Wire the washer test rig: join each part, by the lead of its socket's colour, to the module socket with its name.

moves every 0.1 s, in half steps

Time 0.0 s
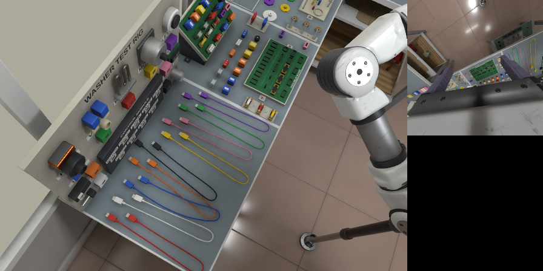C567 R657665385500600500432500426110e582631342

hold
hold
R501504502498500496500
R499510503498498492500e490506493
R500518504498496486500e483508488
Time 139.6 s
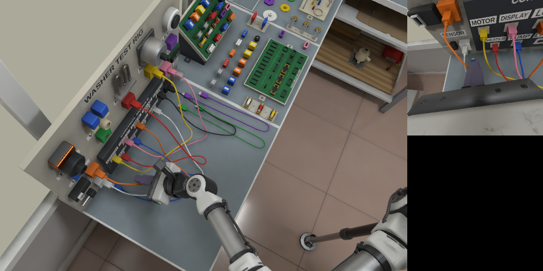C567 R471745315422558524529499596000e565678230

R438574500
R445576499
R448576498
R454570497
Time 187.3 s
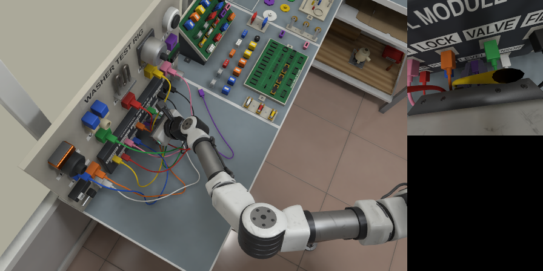C567 R475755364434567534544499590016e548675272

hold
hold
hold
hold
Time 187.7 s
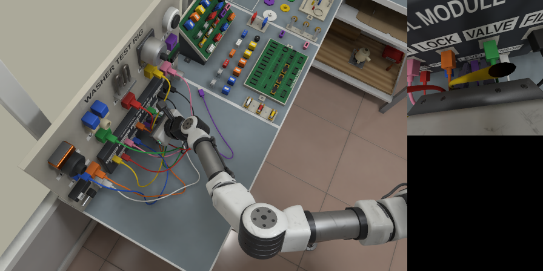C567 R475755364434567534544499590026e548675272

R510498493
R539490480
R564478468
R575464463
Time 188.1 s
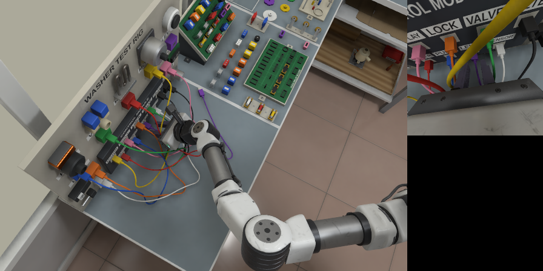C567 R484752359434567533544499590026e549673265

R564444468
R542418481
R521400493
R512392497
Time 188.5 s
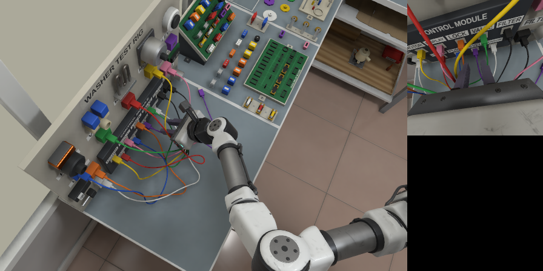C567 R492735355434567534545499590026e552661256

R521402503500504500503
R547428520501514502500
R571458538504524503500
R587482550504530505500
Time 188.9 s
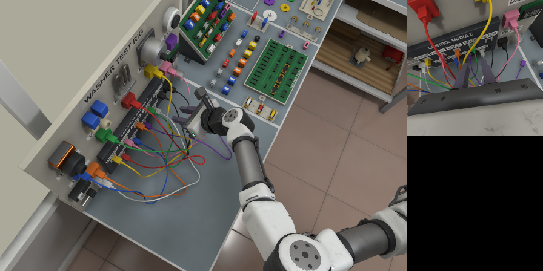C567 R503721360437566542555499584029e555650254

R593496554504532505500
R596500555504534505500
R594504555506534504500
R591510559506534504500
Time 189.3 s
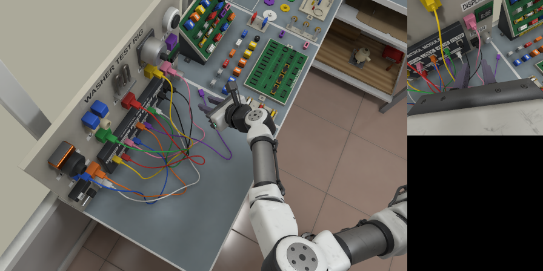C567 R523722371447562558573498568029e555652253

R583524560504536505500
R567544564504536505500
R548554561504532505500
R531550547504524503500
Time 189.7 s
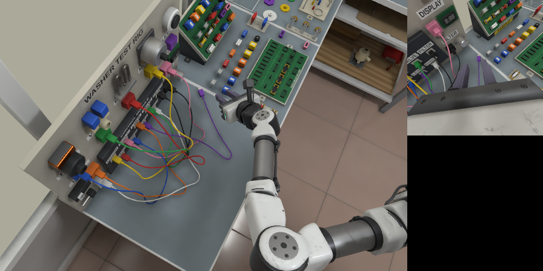C567 R536730384460558571587500549029e551662258

R519536531503516501500
R507516515
hold
hold
R499500498
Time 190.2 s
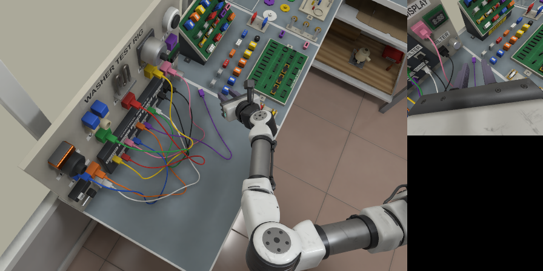C567 R537734387464557573589499545029e550666261

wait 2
R497502499
R497504499
hold
R500502500
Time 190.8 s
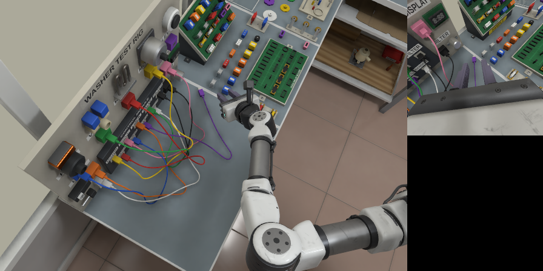C567 R537734386464557573589499545029e550666260

hold
hold
R489520518
R476542538
R466562551500498500500
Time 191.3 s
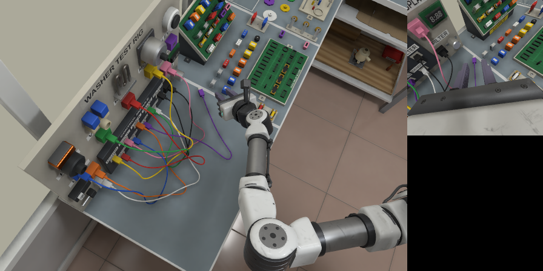C567 R535738390464557573589499545029e549670264

R463570553
R465576552
R465580547
R466582545
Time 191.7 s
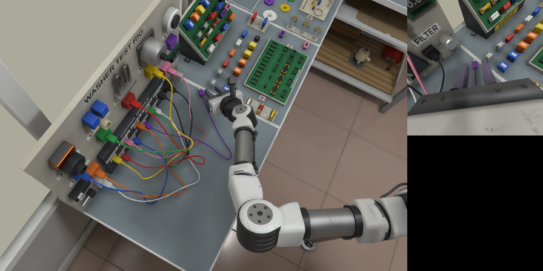C567 R527753401463557573589499546029e548683276

R468580539
R474566530
R483550521
R490536511
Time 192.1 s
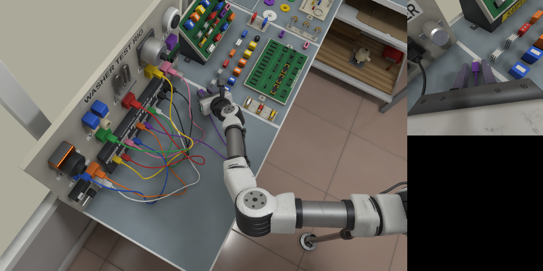C567 R521767408463557573589499546029e549693285

R494528507
R495516504
R499506503
hold
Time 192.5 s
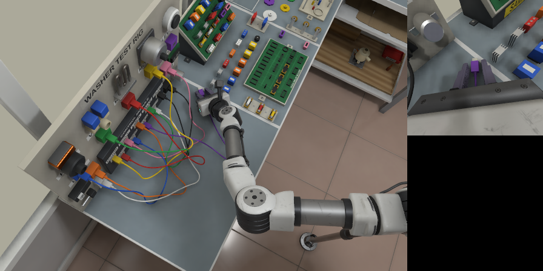C567 R520771409463557573589499546029e550696286

hold
hold
hold
R500498500
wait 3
R501500502500500500471
hold
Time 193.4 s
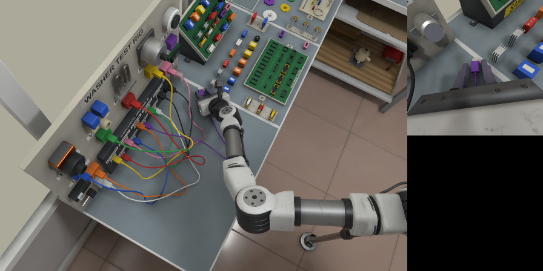C567 R520771409463557573589499546029e550696287

R500500500
hold
hold
hold
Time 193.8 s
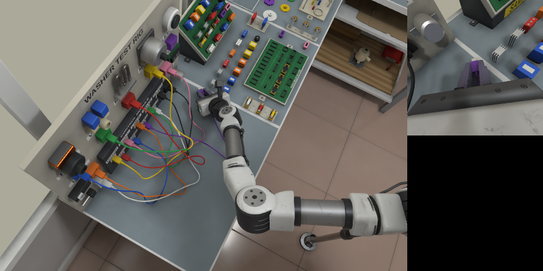C567 R520771409463557573589499546016e550696287

hold
hold
R505484496
R514454487
R518424481500492500500e490456469
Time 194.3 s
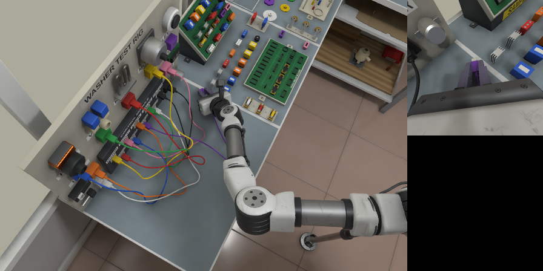C567 R522767408463557573589499546016e549693285

R512404479500480500500
R511396482500474500500
R508392483500470500500
R508392485500470500500
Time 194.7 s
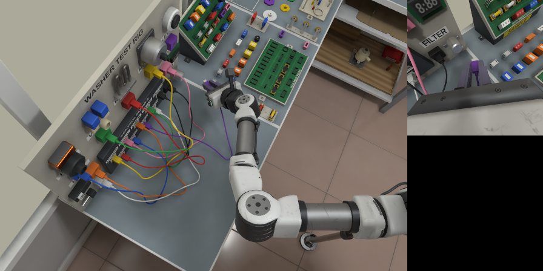C567 R524746404451557566580499560016e547682280

R508392485498470501500
R500394487498470501500
R485394492500468500500
R466400498500468500500
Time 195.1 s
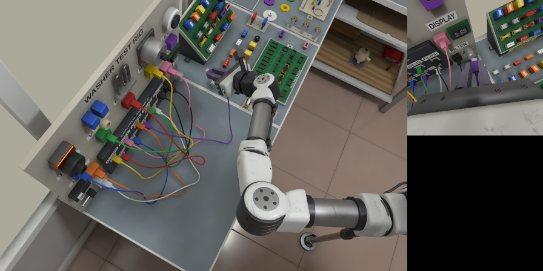C567 R524724401438558554565499576016e547670283

R447410505500470500500
R431422512501472502500
R420434517501474502500
R424454522500482500500
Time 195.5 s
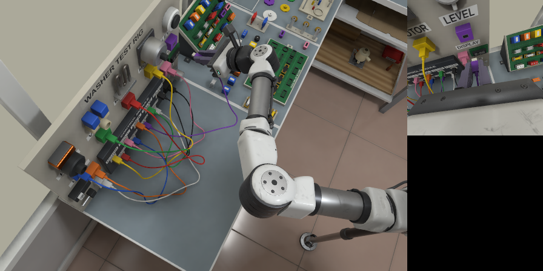C567 R511707403428557540548499588016e548662290

R438478522500492500500
R459492517
hold
R496500502
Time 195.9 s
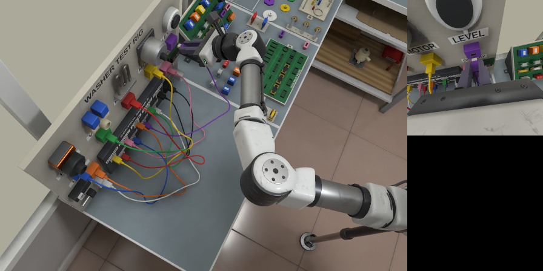C567 R502704406427557537545499589016e548662295

hold
hold
hold
hold
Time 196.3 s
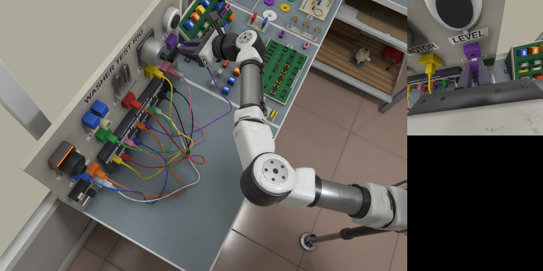C567 R502704406427557537545499589016e548662295

hold
R500502500
hold
hold
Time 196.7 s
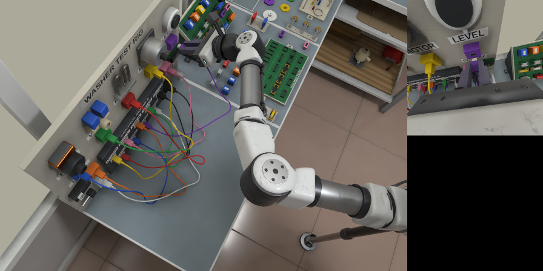C567 R502704406427557537545499589016e548662295

hold
R493500503
R485500507
R482500508
R485500507
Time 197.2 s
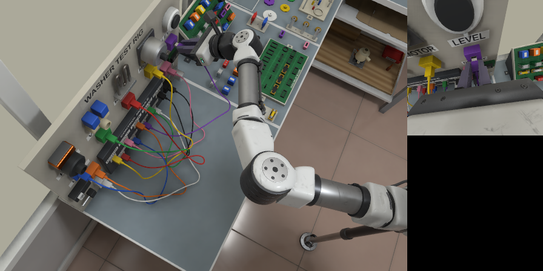C567 R500704408427557537545499589016e548662296

R485498507
R485500507
R480500509
R478500510
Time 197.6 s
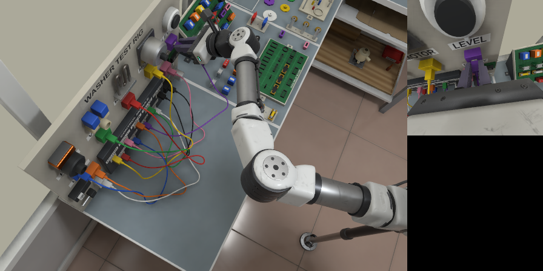C567 R498704408428558537545499589016e548662297

R482500508
hold
hold
R489502505
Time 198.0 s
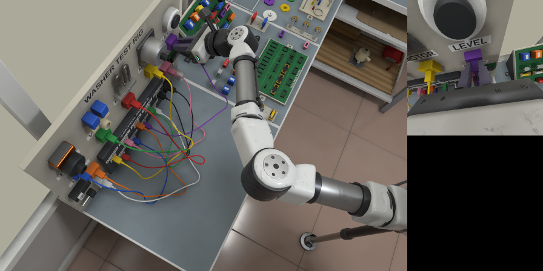C567 R498704409428559537545499589016e548663298

R495502503
R502502499
R504502498
hold
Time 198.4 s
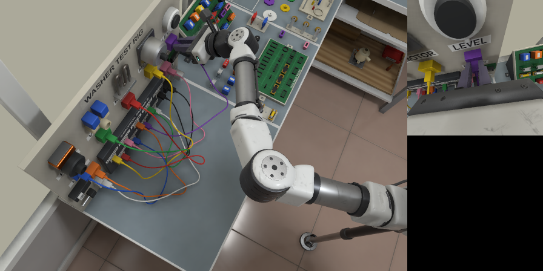C567 R498704409427557538545499589016e548663297

hold
hold
R500500500500500500500
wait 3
R500500500500500500510
hold
hold
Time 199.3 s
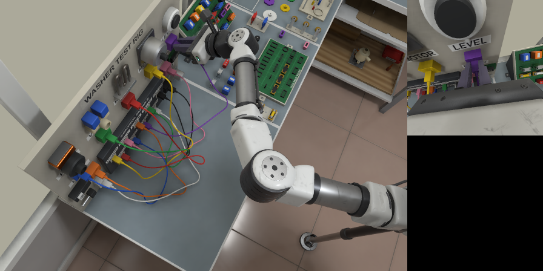C567 R498704409427557538545499589018e548663297

hold
hold
hold
R511494495
R534484484499500498500
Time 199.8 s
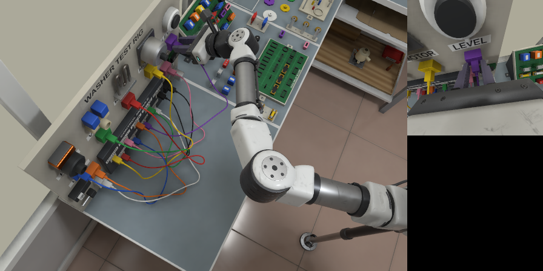C567 R498704408427557538545499589026e548663297

R548476465499498498540
R537474441499498498540
R512476422500500500540
R485484412500500500540
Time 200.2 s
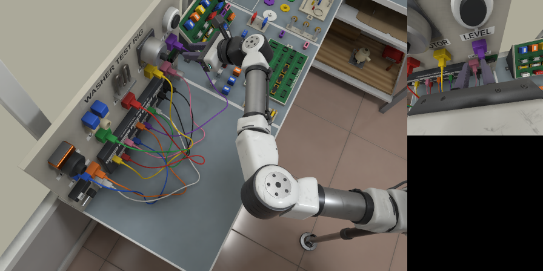C567 R505699397427557537545499589026e548659286

R473492418500500500540
R473494438500500500540e507490439
R481496460500500500540
R492498482500500500540
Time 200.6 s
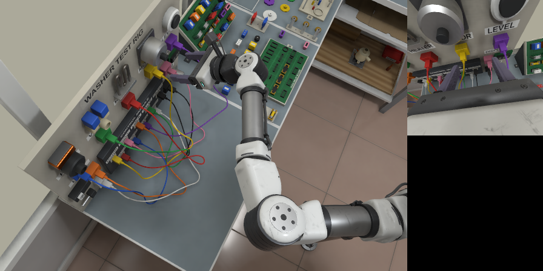C567 R500697384427557538545499589081e549657272

R497500495500500500529
hold
hold
hold
hold
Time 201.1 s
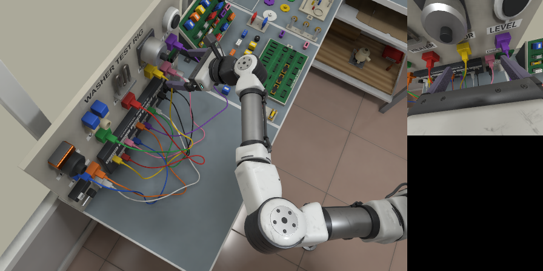C567 R500697383427557538545499589110e549657271

R520488491
R541476479
R561466469
R568462466497498499500
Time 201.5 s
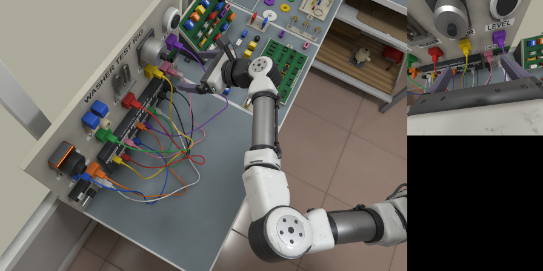C567 R509692378427557538545499589110e550654267

R571462467
R565464470
R551472476e512472479
R534480484
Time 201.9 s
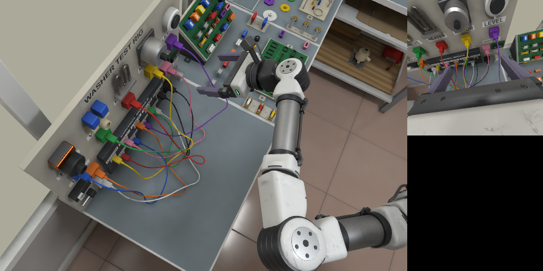C567 R521686372427558536545500589110e553648262

R518490492
hold
hold
hold
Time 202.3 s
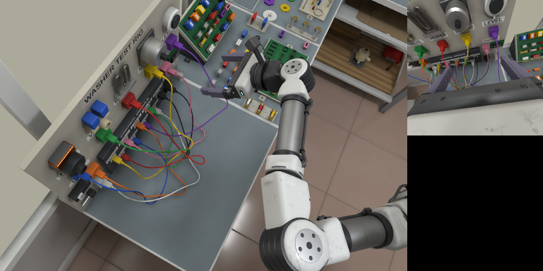C567 R523685372427558536545500589110e553647261

hold
hold
hold
hold
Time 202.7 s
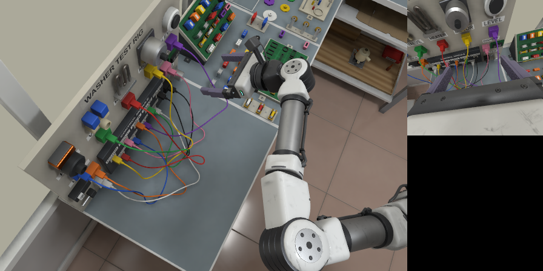C567 R523685372427558536545500589110e553647261

hold
hold
hold
hold
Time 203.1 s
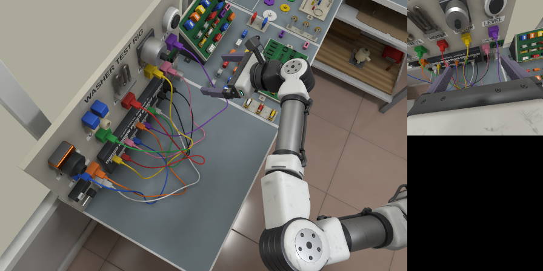C567 R523685372427558536545500589110e553647261

done
